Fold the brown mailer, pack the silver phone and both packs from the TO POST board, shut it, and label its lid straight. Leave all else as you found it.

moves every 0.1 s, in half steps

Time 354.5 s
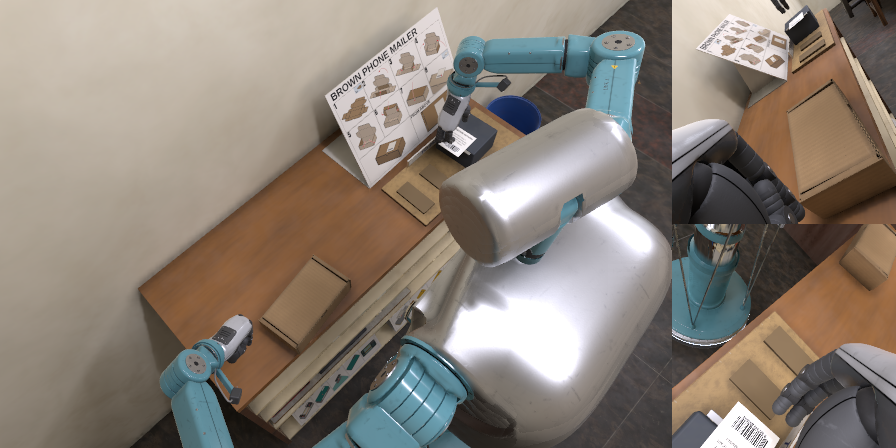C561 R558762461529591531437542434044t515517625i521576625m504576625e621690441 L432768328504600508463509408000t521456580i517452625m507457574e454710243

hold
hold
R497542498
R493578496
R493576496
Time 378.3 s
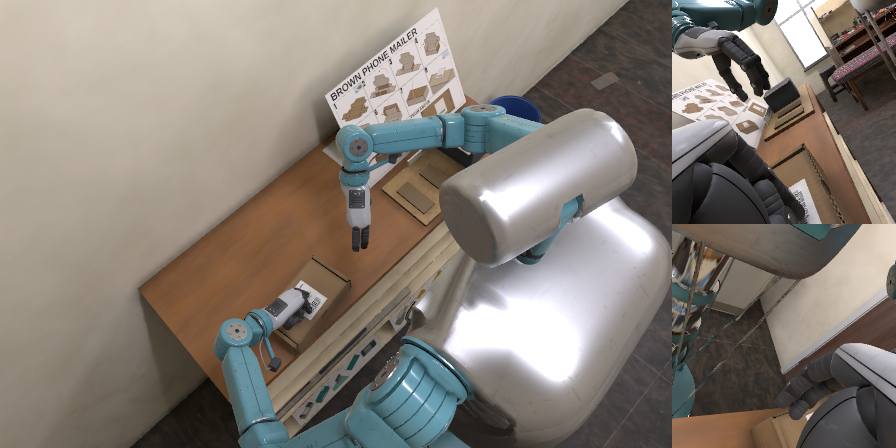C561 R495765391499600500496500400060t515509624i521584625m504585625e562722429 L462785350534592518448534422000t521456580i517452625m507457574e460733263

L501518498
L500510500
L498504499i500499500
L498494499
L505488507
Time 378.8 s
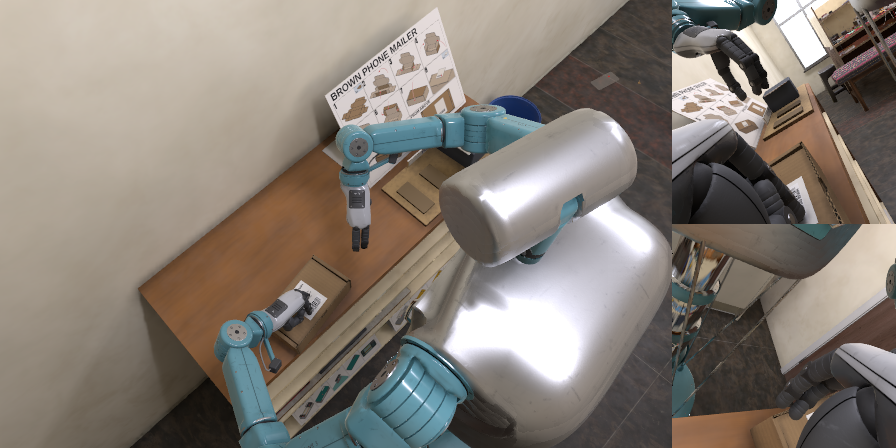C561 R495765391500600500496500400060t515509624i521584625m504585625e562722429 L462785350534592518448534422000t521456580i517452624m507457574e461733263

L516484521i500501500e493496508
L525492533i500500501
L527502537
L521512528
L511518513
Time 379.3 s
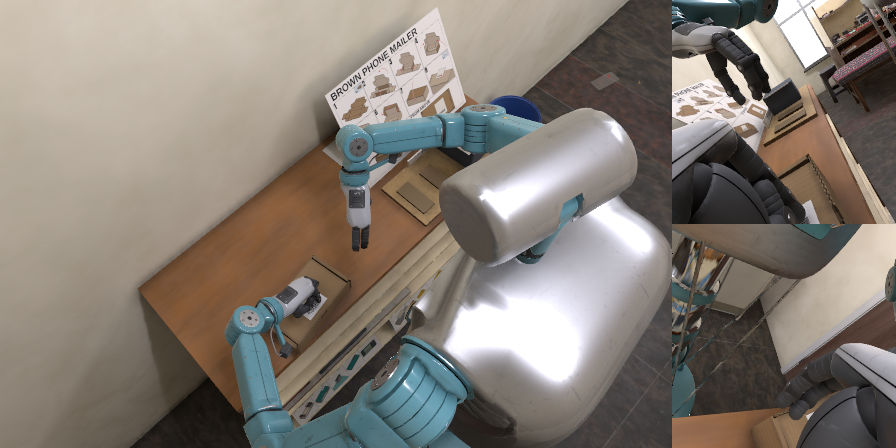C561 R495765391499600500496500400060t515509624i521584625m504585625e562722429 L468786357534592518448534422000t521456580i518453624m507457574e461734267

L503516502
hold
L499502497
L499492497
L500480500
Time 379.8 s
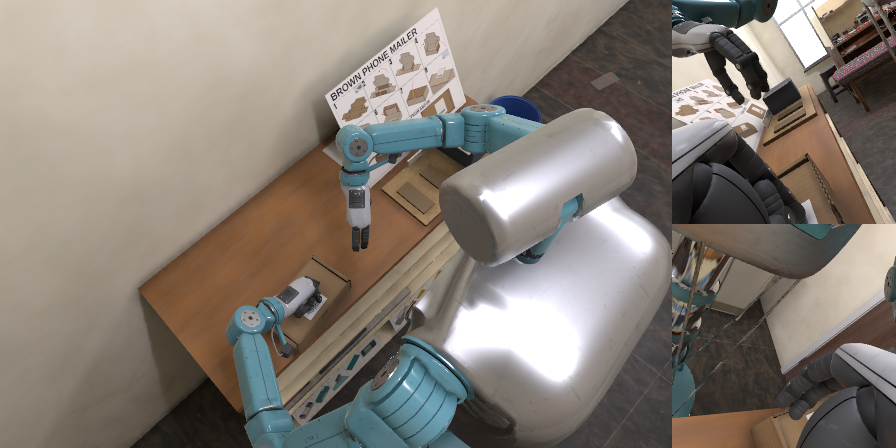C561 R495765391500600500496500400060t515509624i521584625m504585625e562722429 L468785357534592518448534422000t521456580i518453624m507457574e461735267

L502474504
L502480504
hold
hold
L500500500
hold
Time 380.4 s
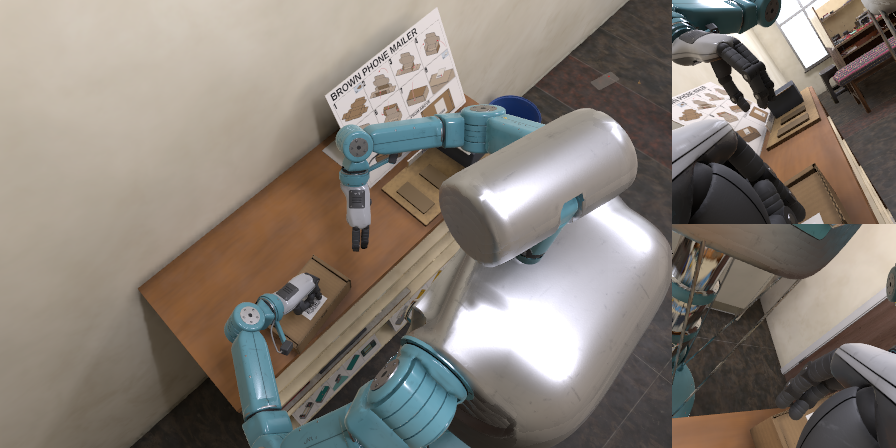C561 R495765391499600500496500400060t515509624i521584625m504585625e562722429 L468782358534592518448534422000t521456580i518453624m507457574e460734267

L498496499
L488476489
L476456474
L460454454
L444462437
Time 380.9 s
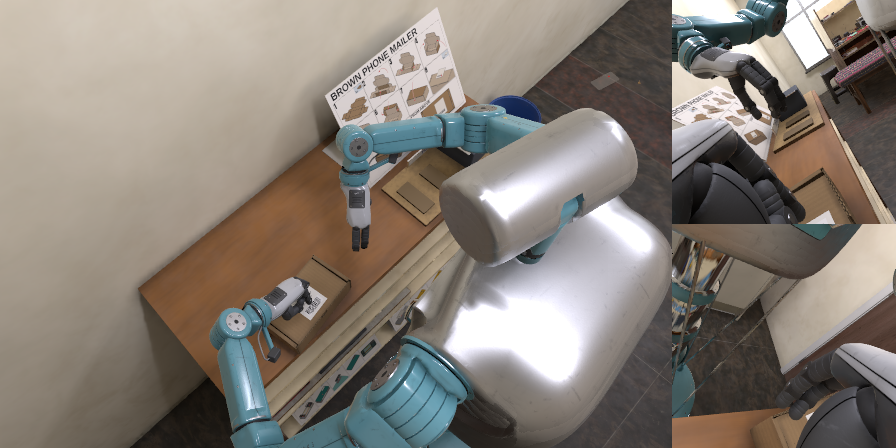C561 R495765391499600500496500400060t515509624i521584625m504585625e562722429 L462774351534593518448534422000t521456580i518453624m507457574e458730262

L435470428
L431472423
L430472422e485458461
L428472421
L428474421
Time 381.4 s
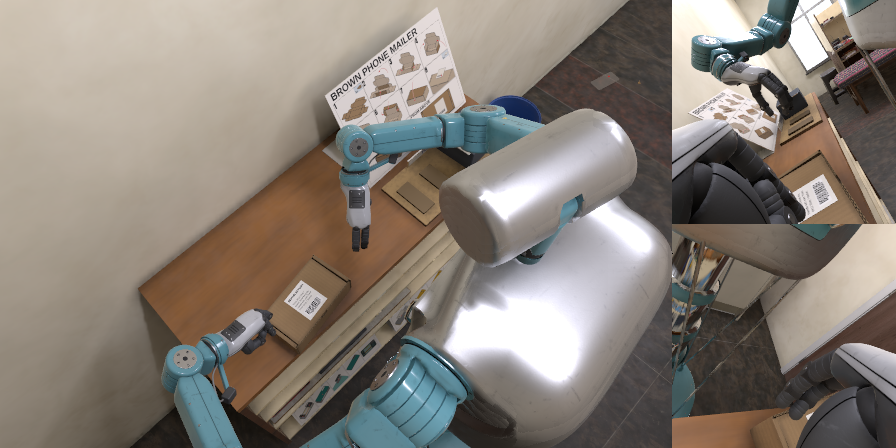C561 R495765391499600500496500400060t515509624i521584625m504585625e562722429 L443766330534592518448534422000t521456580i518453624m507457574e454719251

L434476427
L459484455
L486494485
hold
hold
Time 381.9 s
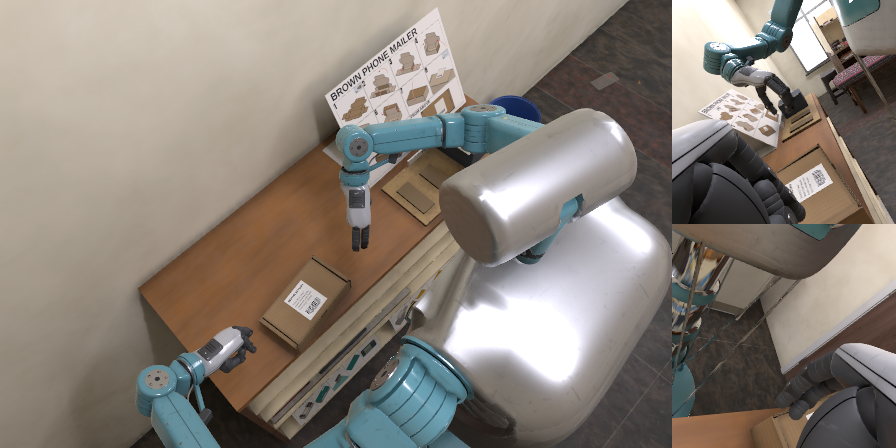C561 R495765391499600500496500400060t515509624i521584625m504585625e562722429 L436763323534592518448534422000t521456580i518453624m507457574e453716249

L500500500
hold
hold
hold
hold
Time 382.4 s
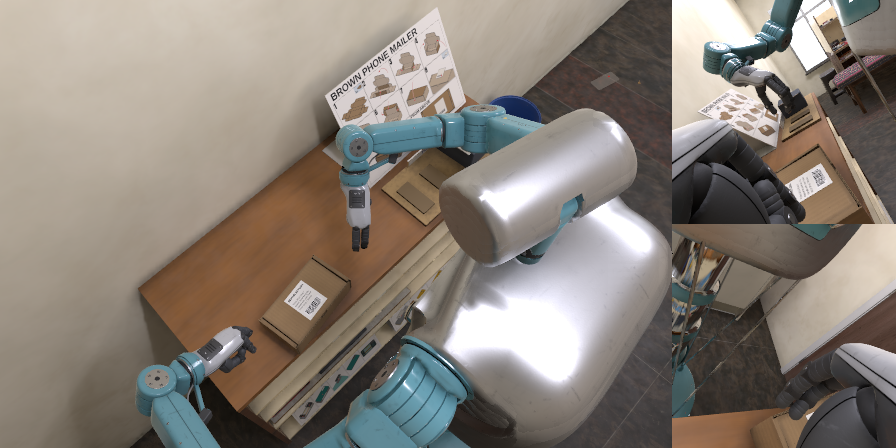C561 R495765391499600500496500400060t515509624i521584625m504585625e562722429 L436763323534592518448534422000t521456580i518453624m507457574e453716249

hold
hold
hold
hold
hold
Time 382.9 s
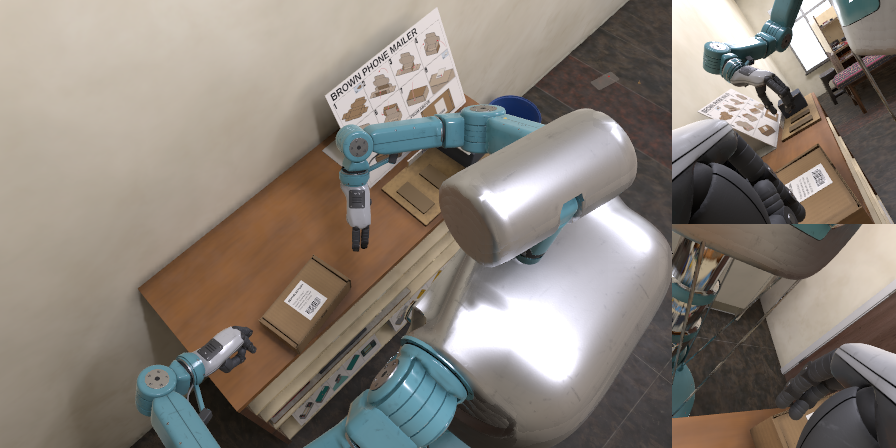C561 R495765391499600500496500400060t515509624i521584625m504585625e562722429 L436763323534592518448534422000t521456580i518453624m507457574e453716249

done
